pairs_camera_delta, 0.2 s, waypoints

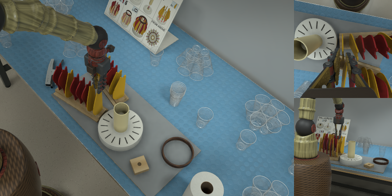R -204 -49 1287, -10 58 81, -84 -49 25, 14. Base. Camera 2096, 9 -58 -81

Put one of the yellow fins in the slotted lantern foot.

position x=-2 y=+8 z=+11 rotation rx=+0.1 ry=+0.1 rz=-0.1
